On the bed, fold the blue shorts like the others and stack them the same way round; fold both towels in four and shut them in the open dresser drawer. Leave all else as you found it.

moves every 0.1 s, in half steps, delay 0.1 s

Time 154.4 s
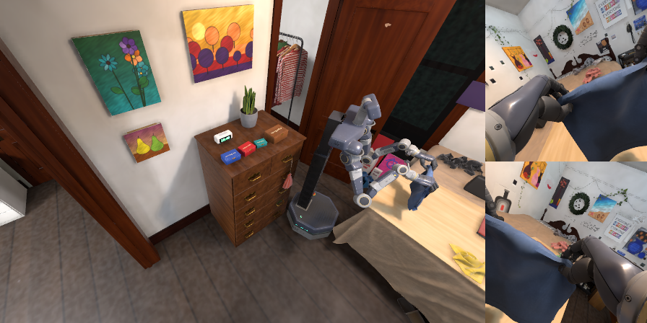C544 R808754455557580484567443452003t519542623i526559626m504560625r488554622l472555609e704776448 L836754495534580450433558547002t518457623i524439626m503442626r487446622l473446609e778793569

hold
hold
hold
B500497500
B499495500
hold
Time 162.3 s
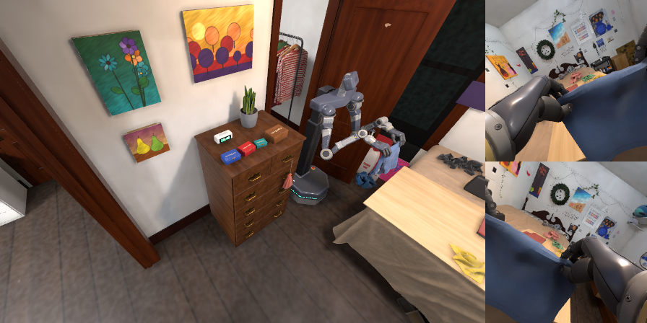C544 R781754536549580466548443433003t519542623i526559626m504560625r488554622l472555609e680776562 L820754564516580442452558566002t518457623i524439626m503442626r487446622l473446609e790793653

hold
hold
hold
hold
hold
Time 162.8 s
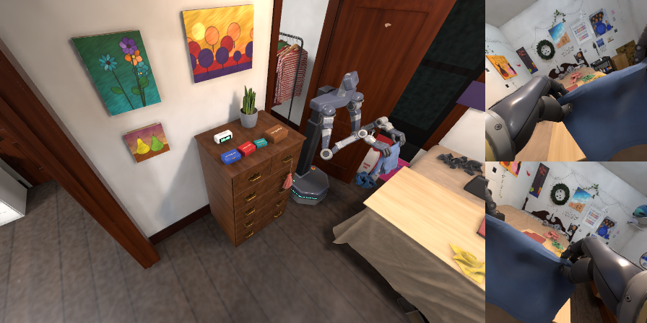C544 R781754536549580466548443433003t519542623i526559626m504560625r488554622l472555609e680776562 L820754564516580442452558566002t518457623i524439626m503442626r487446622l473446609e790793653

hold
hold
hold
hold
hold
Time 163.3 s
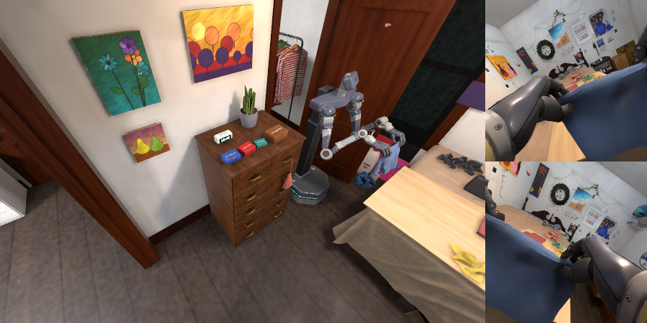C544 R781754536549580466548443433003t519542623i526559626m504560625r488554622l472555609e680776562 L820754564516580442452558566002t518457623i524439626m503442626r487446622l473446609e790793653

hold
hold
hold
hold
hold
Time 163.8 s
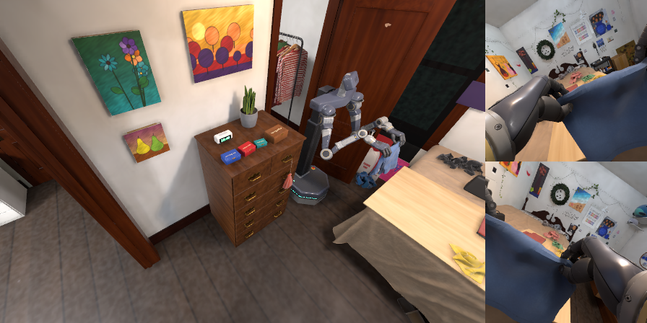C544 R781754536549580466548443433003t519542623i526559626m504560625r488554622l472555609e680776562 L820754564516580442452558566002t518457623i524439626m503442626r487446622l473446609e790793653

R492500511 L492500511
R484502522 L483502520501500502500
R477504530503500501500 L476504528503500501500
R472504534 L472504534503500501500
R470504538504498503500 L470506538504500503500
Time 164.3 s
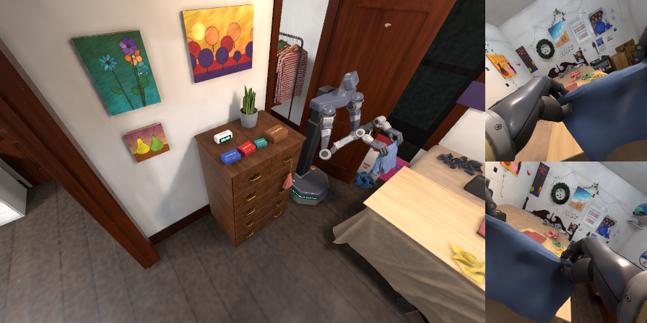C544 R776755541549581467548444433003t519542623i526559626m504560625r488554622l472555609e678779565 L815755570515581443452556567002t518457623i524439626m503442626r487446622l473446609e787795656

R469506540e486510512 L468506539
R471506540e486510512 L469506536503500501500
R472506537503500501500 L471506535504500503500
R477504530504500503500 L477506530
R482504522 L482504522
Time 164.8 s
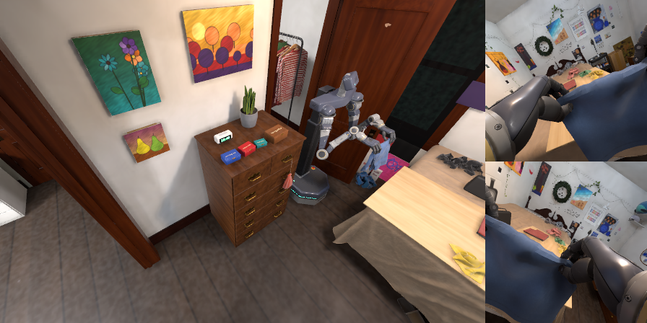C544 R769757551548582470549446431003t519542623i526559626m504560625r488554622l472555609e675783569 L807757579514582445450554568002t518457623i524439626m503442626r487446622l473446609e783798661

R491502513 L491502513
L496498506
R499498503
hold
hold
